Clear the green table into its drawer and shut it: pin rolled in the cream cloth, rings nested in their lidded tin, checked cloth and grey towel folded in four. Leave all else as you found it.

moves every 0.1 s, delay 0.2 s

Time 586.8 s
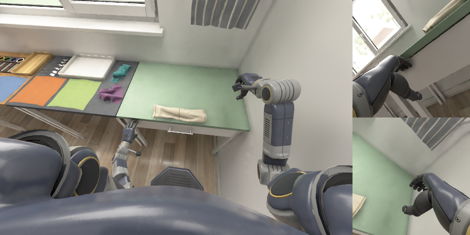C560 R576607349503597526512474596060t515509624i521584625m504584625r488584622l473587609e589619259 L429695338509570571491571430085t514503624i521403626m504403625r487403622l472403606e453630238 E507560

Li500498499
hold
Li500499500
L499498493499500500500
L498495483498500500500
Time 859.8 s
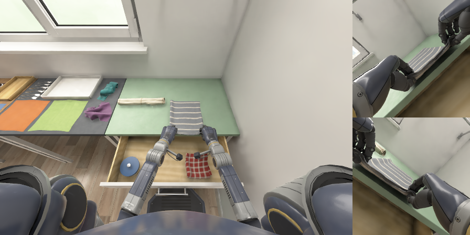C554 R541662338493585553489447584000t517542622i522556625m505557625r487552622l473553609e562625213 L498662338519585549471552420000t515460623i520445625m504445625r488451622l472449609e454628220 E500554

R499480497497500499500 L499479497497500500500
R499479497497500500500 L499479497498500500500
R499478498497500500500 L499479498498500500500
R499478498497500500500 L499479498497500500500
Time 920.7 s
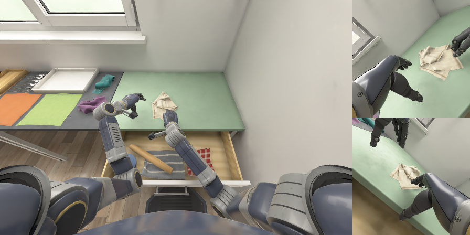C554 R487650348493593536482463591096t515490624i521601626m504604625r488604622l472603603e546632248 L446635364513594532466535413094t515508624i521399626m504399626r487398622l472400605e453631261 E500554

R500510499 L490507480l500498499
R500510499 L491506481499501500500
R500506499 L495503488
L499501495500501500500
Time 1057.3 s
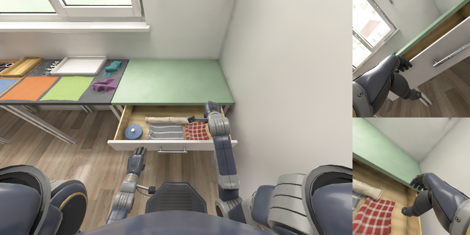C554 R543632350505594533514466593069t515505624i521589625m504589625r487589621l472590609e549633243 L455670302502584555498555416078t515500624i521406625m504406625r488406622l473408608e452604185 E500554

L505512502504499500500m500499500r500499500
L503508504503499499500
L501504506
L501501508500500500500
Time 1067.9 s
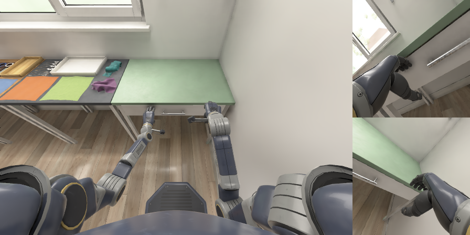C554 R543632350505594533514466593069t515505624i521589625m504589625r487589621l472590609e549633242 L458679384501573569499569427084t515503624i521403625m504404625r487403622l472404606e438630260 E500554

L500500502
hold
L500500503
hold
L500501503
L500500500i500494499
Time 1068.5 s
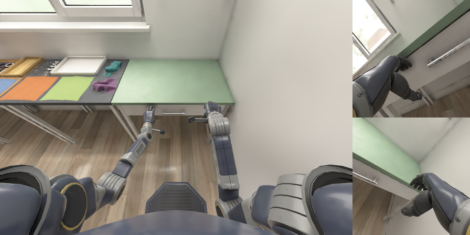C554 R543632350505594534514466593069t515505624i521589625m504589625r487589621l472590609e549633243 L458678385501572569499569428083t515503624i521405625m504405625r487403622l472404606e437630262 E500554

hold
L500500500
Li501494499
Li501494500
hold
Rt500498500i500502500m500502500r500502500l500503499 L500500497t500501500i501493499m500498500r500499500l500498499
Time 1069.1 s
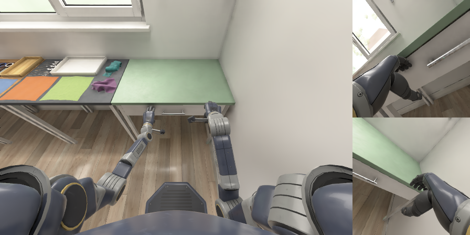C554 R543632350505594533514466593069t515505624i521589625m504589625r487589621l472590609e549633242 L458679384501573569499569427083t515503624i521404625m504404625r487403622l472404606e438630261 E500554

L500499492i501492498
Rt500496500i500503500m500504500r500504500l500504499 L500498486t500502500i500493498m500498500r500498500l500497499
L499499482499500500500i499500500r500498500
Rt500496500i500504500m500504500r500504500l500503499 L499498482t500502500i499503501m500498500r500497500l499497499
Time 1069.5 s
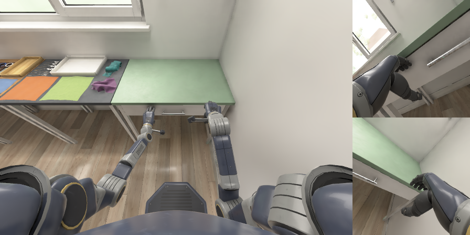C554 R543632349505594533514466593073t515503624i521591625m504591625r487591621l472593608e549633242 L458678382501573569500569427088t515504624i522398625m504402625r487403622l473403606e439631256 E500554

L500497483r500498500
Rt500496500i500504500m500503500r500503500l500504498 L499496482t500502500i500501501m500498500r500498500l500499499
L498495480499500500500
Rt500496500i500503500m500503500r500504500l500503498 L497493478t500502500i500499500m500498500r500498500l500497499
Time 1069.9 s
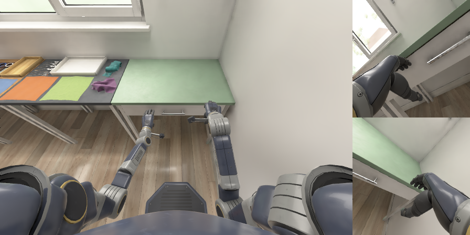C554 R543632349505594533514466593081t515499624i521595625m504595625r487595621l472596607e549633242 L458678374501573568499568427091t515506624i521399625m504400625r487400622l472401605e442632248 E500554

L498490478
Rt500497500i500503500m500504500r500504500 L497489478499500500500t500502500i500498500m500498500r500498500l499496498
L495489476m500498500
Rt501497500i500504500m500504500r500503500l500501500 L495489474499500500500t500502500i500499500m500498500r500498500l500498499
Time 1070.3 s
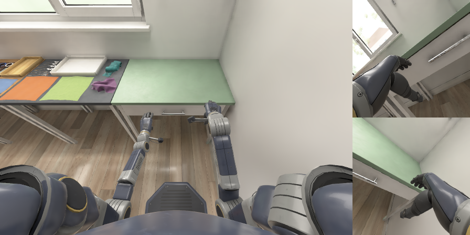C554 R543632349505594533514466593089t514494624i521598625m504598625r487599622l472599605e549633242 L457674365501574567500567426095t515508624i521398625m504399625r487398622l472399604e450632236 E500554

L495488473499500500500
Rt500497499i500503499m500504500r500503500l500502499 L494487473498500500500t500502500i500497499m500498500r500498500l500499499
Rl500503498 L494487473
Rt500497499i500503499m500503500r500504500l499505498 L494487473499500500500t500502499i500498499m500497500r500498500l500498499
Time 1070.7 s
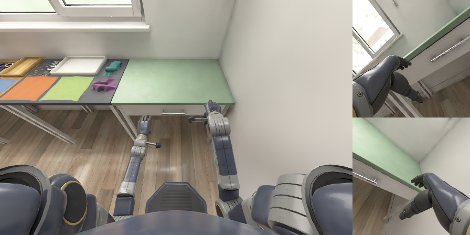C554 R543632350505594533514466593096t515491624i521603625m504602625r487602622l472600605e549633242 L455670356501575566500566425096t515510624i521397625m504397625r487396622l472397603e453631227 E500554

Rl500502499 L494487474499500500500
Rl500501499 L496489477499500500500
L498494487i500499500
L499498496
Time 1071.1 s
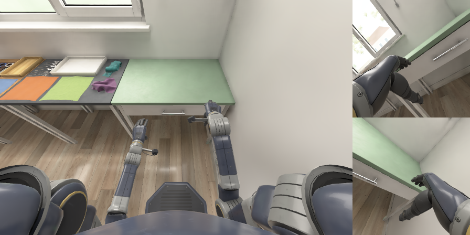C554 R543632350505594533514466593096t515489623i522606624m503605625r487607622l472604603e549633242 L452664344501577564500564423096t515512623i521395624m504394625r487394622l473397603e449627215 E500554

hold
hold
hold
hold
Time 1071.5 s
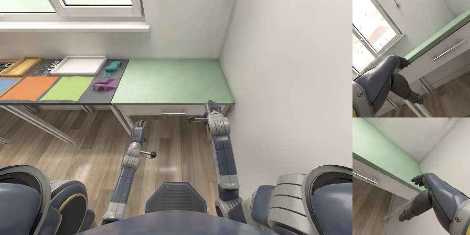C554 R543632350505594533514466593096t515488623i522606624m503606625r487607622l473601604e549633242 L452663341501577564500564423096t515512623i521394624m504393625r487393622l472395602e448626212 E500554

hold
hold
hold
hold
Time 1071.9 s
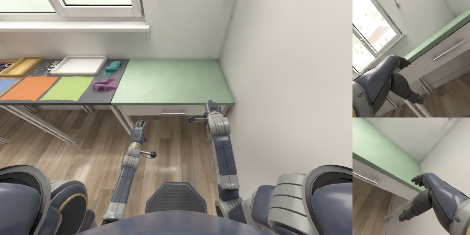C554 R543632350505594533514466593096t515488623i522606624m503606625r487607622l473601604e549633242 L452663341501577564500564423096t515512623i521394624m504393625r487393622l472395602e449626212 E500554

hold
hold
hold
hold
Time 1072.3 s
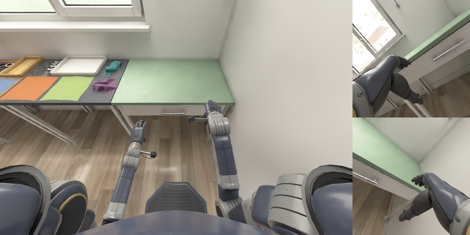C554 R543632350505594533514466593096t515488623i522606624m503606625r487607622l473601604e549633242 L452663341501577564500564423096t515512623i521394624m504393625r487393622l472395602e449626212 E500554

done
